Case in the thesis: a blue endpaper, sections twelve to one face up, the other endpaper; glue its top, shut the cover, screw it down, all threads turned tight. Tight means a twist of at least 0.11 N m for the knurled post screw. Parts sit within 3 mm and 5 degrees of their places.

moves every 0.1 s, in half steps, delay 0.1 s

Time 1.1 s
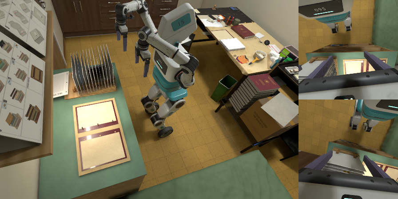C554 R464700519500600500543500410128e496654584 L503696454500600500543500410128e568649422

hold
R500494500 L500494500
R500480500e500482500 L500480500e500482500
R500464500e500464500 L500464500e500464500
R500454500e500456500 L501454501e500456500
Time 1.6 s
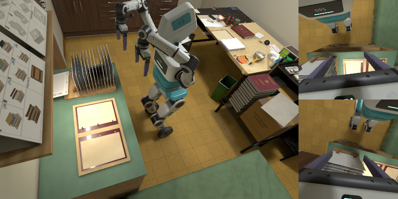C554 R464696519500600500543500410128e496652584 L503693454500600500543500410128e568647422

R500454500e500458497 L500454500e499458501
R500458500e500460500 L500458500e499460501
R500472500e499462504 L500472500e503462497
R500488500e499478504 L500488500
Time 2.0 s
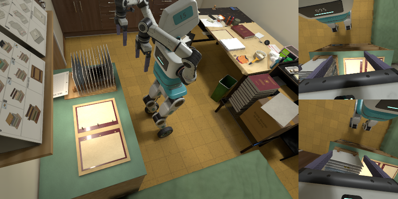C554 R464687519500600500543500410128e496643583 L503683454500600500543500410128e567638422

hold
hold
hold
hold
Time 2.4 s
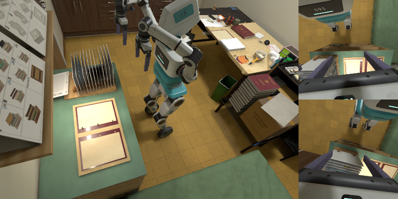C554 R464686519500600500543500409128e496640584 L503683454500600500543500410128e568635422

R477504492497508511460e494504500 L476496488501494501500
R450512482495516523460e486510500 L449494472503486503500
R428518471493522533460e475518500 L425498457504480501500
R413518465490528538500e470522496 L412500444506474503500
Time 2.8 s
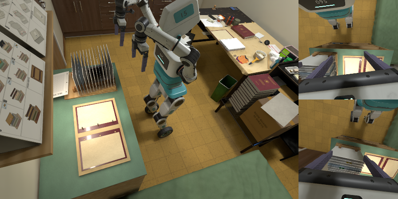C554 R457688517489599498535502406128e494641584 L495682450499600502549502413128e564636423

R411512460486526543500e473520496 L410506437504470504500
R412506456482522544460e479516496 L415510433503468506500
R415498450478518545460 L417516430501464507500
R419494443475514545460 L420524427501460507500
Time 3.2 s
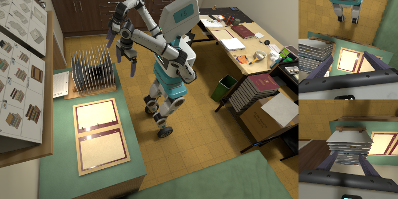C554 R437690508457590493516500401088e488645582 L476683436496600505568506427128e550642425

R429490430472508543460 L423532424504456507500
R443486416466502540465 L427538423506454508500
R467488400462492536500e494500486 L434544427506450508500
R492492388459484527500e491502486 L443546435509448508500
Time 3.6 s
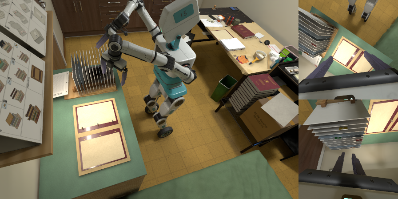C554 R423688491431569478513482402030e487646580 L460691420489599506588512453128e536653426

R519502387462478516500e486510486 L451546444511448508500
R541510389465474507500e483514486 L457546449514450508500
R558518398467474499500e480516486 L461546457517450508500
R571522407470474490500e479518485 L466544464518450507500
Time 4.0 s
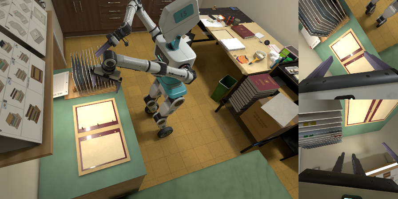C554 R428689467431552450531459414030e484647576 L449701409481598511598520492128e528664425

R580526419473474485500e479520487 L470544471521452504500
R586530427477474480500e479520485 L471542475524454504500e494536477
R591530433479476476500e479522485 L474540480527456504500e511520463
R597528438480478472500e479524482 L479534482527456504500e512518465
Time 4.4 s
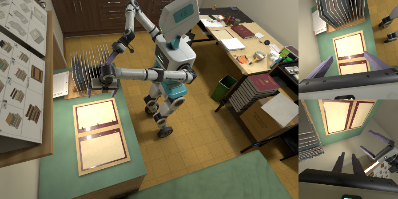C554 R445695450448548429539439431030e479651572 L443711403473594519593521531128e525673421

R601524448481480468500 L481534487530456501500e508520469
R604522454483482466500 L482530490531458500500e511522472
R609516458484484462500 L483528492533458498500e510524470
R609510461484486456500 L487524493534460497500e517522469
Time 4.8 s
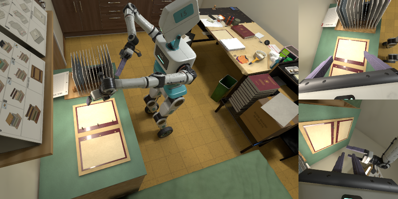C554 R468700438471546416531422446030e475656568 L439718400465589530577509563128e527677414

R604502468485490452500 L490520496535460495500e520520469
R600494475487494451500 L489518500537462497500e521516467
R589482481487498451500 L490516502538464495500e524516470
R576472485488500449500 L494512500537464494500e524514464
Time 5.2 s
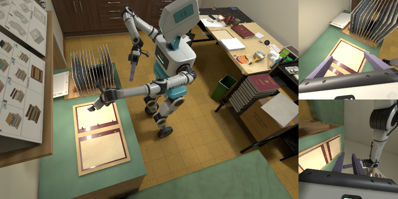C554 R490700431492543410503410456030e471661562 L436723399457580541554486583128e530682407

R561466492490504448500 L494510503538464493500
R548462497491508449500 L494508503538466493500
R534460503494510449500 L496504501532472493500
R523460508497512449500 L499502501525480494500
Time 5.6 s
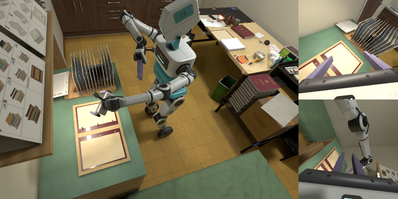C554 R503692429503537407466413464030e469666560 L435725400449570550530459586128e536685400

R509460514498514451500
R500462520501514450500e497504520 L500502500503498500500
R492464526504516450500e499500530 L500500500500500500500
R486466531505516452500e499502533 L500500500
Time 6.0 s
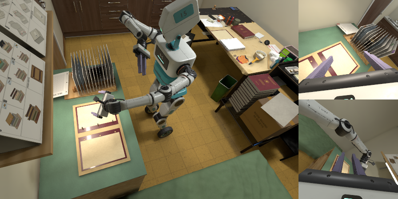C554 R504683433507534406432433471030e467668562 L435725400447566553523452584128e538687397

R481472537508514452500e496508538
R475478543509514450500e498512542
R472486551512514450500
R472490560517512452500
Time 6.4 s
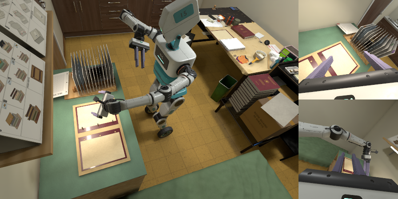C554 R500678442509537407409465477030e467670571 L435725400447567553523451584128e538687398

R471496572521510453500
R471504584522506455500
R475510594521502456500
R480514601522500460500
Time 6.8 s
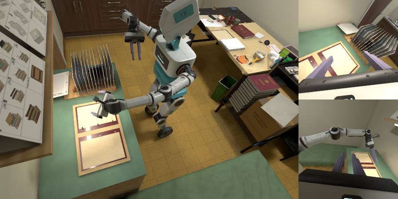C554 R494677458518545413402503481030e467676583 L435725400447567553524452584128e538687398

R484516605524496464500
R488520606522492469500
R491522606521490473500e522528561
R493522605520490477500
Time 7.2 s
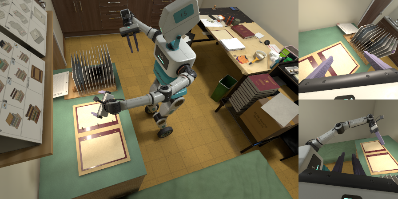C554 R491681482534551421407531481030e469685597 L435725400447567553524452584128e538687398

R497520589514490483500
R498516565511492489500
R497510534508496494500
R499504510
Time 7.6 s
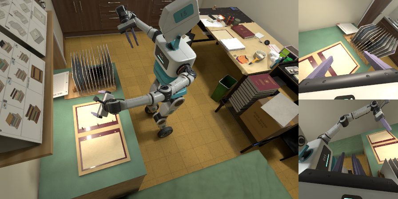C554 R490684499544553428413544479030e474690608 L435725400447567553524452584128e538687398

L500500500
hold
hold
B500500505
B500500513
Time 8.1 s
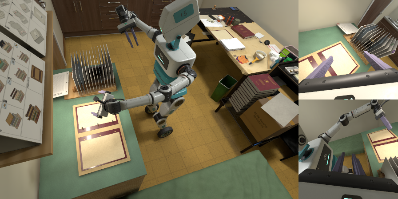C554 R490685499545554429413544479030e475690608 L435725400447567553524452584128e538687398

B500500522
L503500497 B500500531
B500500540
B500500548
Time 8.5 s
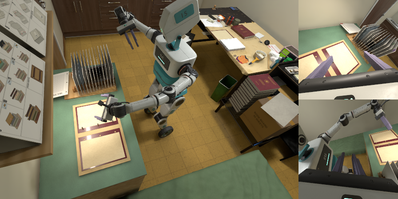C554 R491685494549554432414544474030e469690601 L443725392444567549518452586128e545687395

R500500497 B500500555
L501500499 B500500561
R501500499 B500500567
B500500572
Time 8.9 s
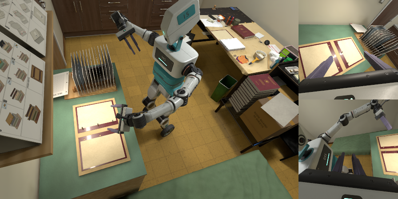C554 R496685481560554441420544460030e456690583 L465725371437567540504452587128e565687392

R501500499500498500500 B500500576
R500500500 B500500578
L501500499 B500500579
B500500580
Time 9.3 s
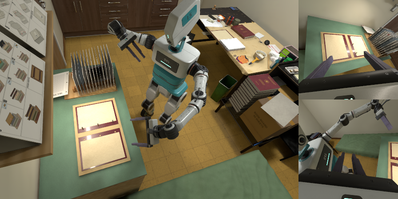C554 R506685463572554457432545442030e443690553 L500725350429567524484452586128e593687393

L501500501500498500500 B500500580
B500500579
B500500576
B500500572
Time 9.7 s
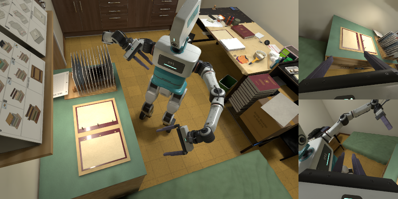C554 R520685448580554476448545427030e438690520 L543725337425566505463452579128e624686402

L497500500 B500500567
L497500500 B500500561
B500500555
L499500501 B500500548
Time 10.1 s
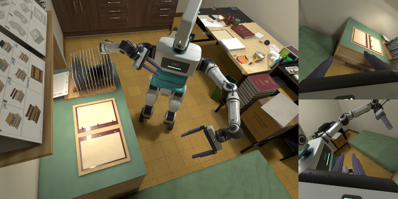C554 R535685439584554493464545418030e439690492 L580725334426566490447452570128e645686414

B500500540
R499500501 L497500500 B500500532
R499500501500502500500 L497500500500502500500 B500500523
L497500500 B500500514
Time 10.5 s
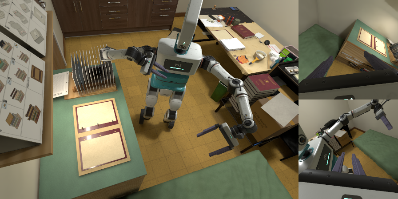C554 R545685434584554503475545414030e443690475 L603725337428566481439451562128e658686424

R497500500 L497500500
L497500500 B506500500
B515500499
B526500500
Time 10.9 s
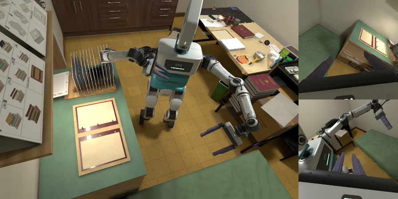C554 R546684433584554505476544414030e444690472 L606725337428566479438452561128e659687425

B536500500
B544500500
B551500500
B557500500
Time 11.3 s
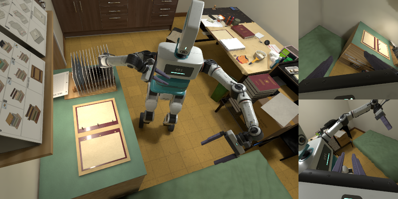C554 R545685419584554505476544414030e443690457 L605725322428566479438452561128e658687411

B562500499
B565500499
B567500499
B567500500
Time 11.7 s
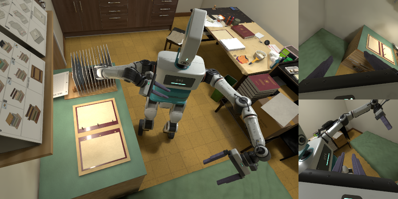C554 R543685392584554504476544414030e441690431 L603725295428566480438452562128e656687384

B566500500
B563500500
B558500499
B552500499
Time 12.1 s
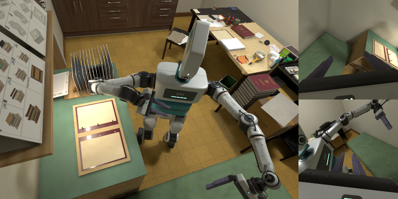C554 R541685362584554505476545414030e439690402 L601725266428566480438451561128e654687355

B545500500
B537500500
B528500500
B518500500
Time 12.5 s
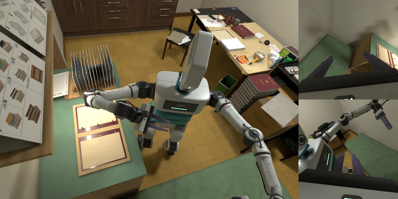C554 R540685342584554505476545414030e438690381 L599725245428566480438451562128e652687334

B508500500
B501500498
B499500493
B500500487
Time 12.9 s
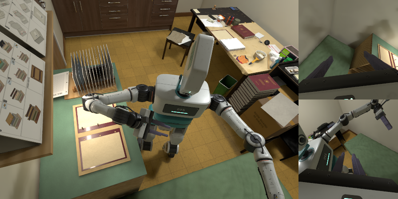C554 R539685337584554504476545414030e437690377 L599725241428566480438451562128e652687329

B501500482
B500500477
B500500471
L499498501 B500500465
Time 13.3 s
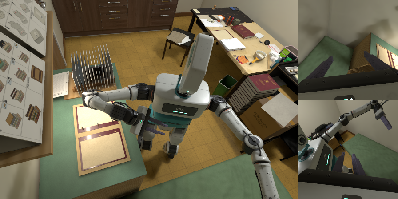C554 R535685339584554500471545415030e435690384 L590725239427566484441451565128e647687325

L496500499 B501500460
B500500456
R499500501 B500500451
B500500447
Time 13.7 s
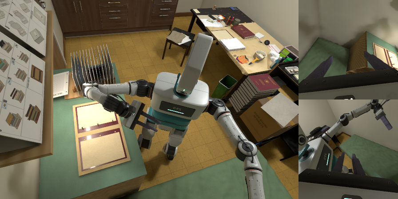C554 R526685343583554490461545419030e432690400 L568725238426566493450451571128e635687316

B500500442
B500500438
B500500435
B500500431
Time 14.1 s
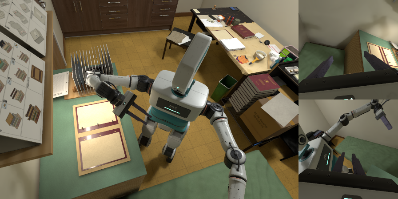C554 R514685352580554475448545427030e431690424 L536725241425566506463451579128e616687306

L499500501 B500500428
B500500425
B500500423
B500500420
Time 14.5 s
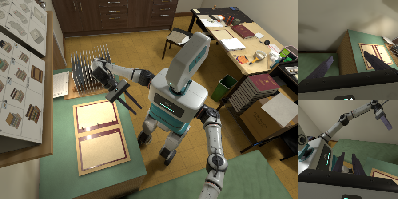C554 R501685365573554458433545441030e436690454 L498725252429566522481451585128e591687298

B500500418
B500500417
B500500417
L499500499 B500500416
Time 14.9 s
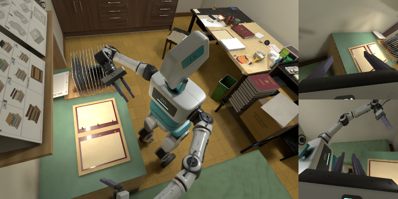C554 R490685384560554441420545459030e449690485 L459725275436566539503451587128e560687296

B500500415
B500500415
B500500416
B500500416
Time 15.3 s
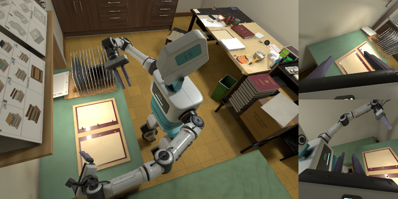C554 R484685405543554428413545481030e470690514 L426725307449566554525451584128e528687302

R500500500 B500500417
B500500419
B500500422
B500500424
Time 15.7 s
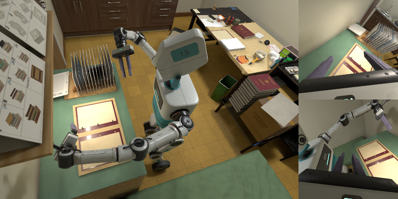C554 R483685427524554419411545504030e498690535 L403725347464567565546451575128e501687316

L501498499500500500500 B500500426
B500500428
B500500432
B500500436
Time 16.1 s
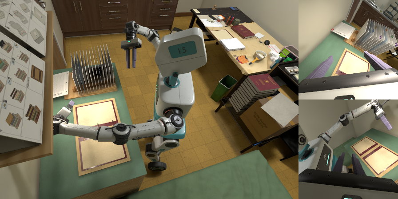C554 R487685446505554416414545524030e526690548 L391725386480567572561451562128e479687334

B500500440
L499500499 B500500444
B500500448
B500500452
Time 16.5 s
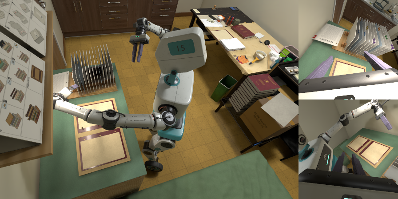C554 R494685460489554417420545540030e551690553 L388725419494567574572451550128e465687352

B500500457
L500500497 B500500463
B500500468
B500500473
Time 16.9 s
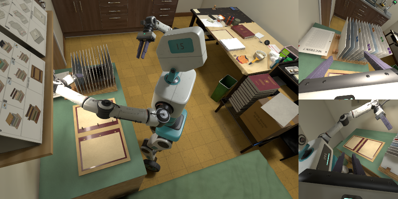C554 R500685470478554419426545550030e570690554 L390725443504567574578451540128e457687366

R499500499 B500500478
B500500484
L500500497 B500500489
hold
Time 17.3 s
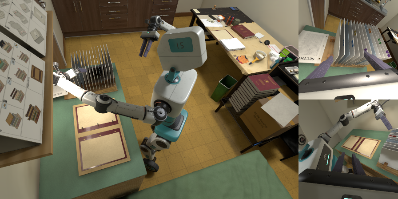C554 R504685474472554421429545555030e579690554 L392725455509567574580451534128e454687374

L499500499
hold
hold
hold
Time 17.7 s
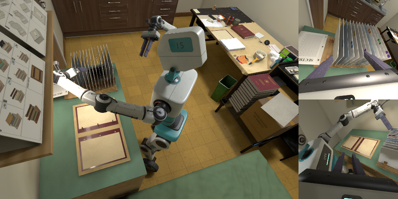C554 R504685474472554421430545556030e580690554 L392725456509567574581451533128e454687374

R506516506493500504500 L503498486507504507460
R509532511487502507500 L507496470514508517460
R510536515487504507500 L508492463519508527460
R509532514490504507500 L510492467519506532500
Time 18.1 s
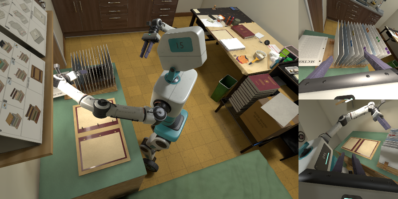C554 R506689476469548418429545554030e585694554 L393725453507562578586456527120e454687365

R504520510 L507496479516500538460
L506502494512494539460
R500500500 L503508508509490540460
L502510521510488538460
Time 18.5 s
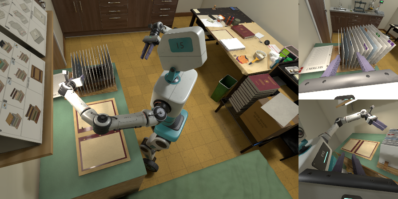C554 R507692478467545417428545553030e592698554 L394724449488552584595480525056e458688344

L503506525510490532463
L504506521509492523500
L502502513504496513500
hold
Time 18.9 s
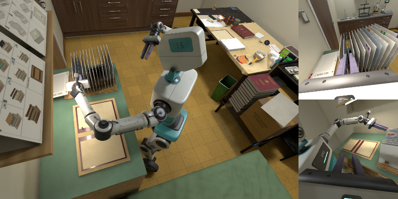C554 R507692478467545417428545553030e592698554 L395726454472542586595499531011e460690337

hold
hold
L499506510
L495510520500500497500
L490514527
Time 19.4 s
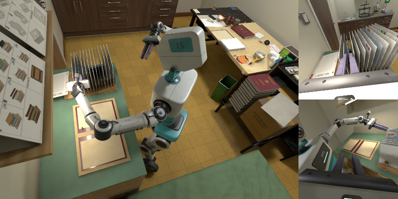C554 R507692478467545417428545553030e592698554 L395726455472542586595500531011e460690338

L489516531
L488516535
L489516534
L490514527
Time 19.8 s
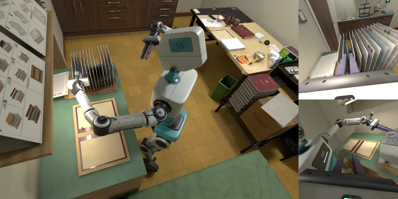C554 R507692478467545417428545553030e592698554 L393729462472543586595498531011e457691344

L492512520
hold
L500502503
L500500500
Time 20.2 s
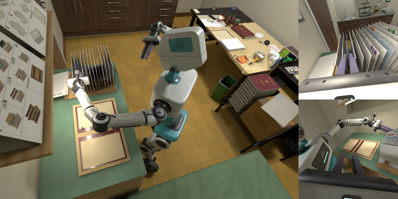C554 R506692478467545417428545553030e592698554 L391732466472543586595498531011e455693349

L500500500500500500496
hold
L500500500500500500496
hold
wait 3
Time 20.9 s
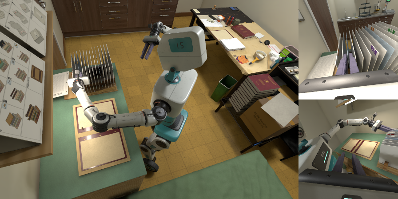C554 R507692478467545417428545553030e592698554 L391732466472542586595499531009e455693349

L500500500500500500497
hold
hold
hold
hold
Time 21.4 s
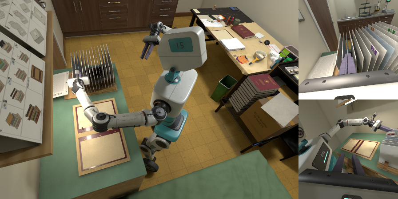C554 R507692478467545417428545553030e592698554 L391732466472542586595499531001e455693349

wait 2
L501482501504500501500
L501460501507500501500
L499440501511500503500
L500430500513500504500e506486489
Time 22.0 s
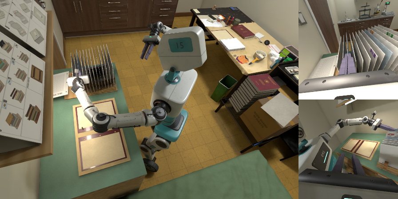C554 R506692478467545417428545553030e592698554 L391726466472539587595498531001e455692348

L504420490511500503500e511474480
L510416476509500503500
L514414460506500503500
L516414446506500503500
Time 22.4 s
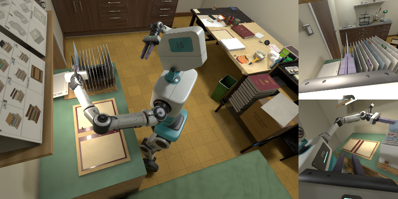C554 R507692478467545417428545553030e592697554 L392709463471532590595498531001e458687344

L521416436507500501500
L525422432509500503500
L526426430510500504500
L526428428510502504500
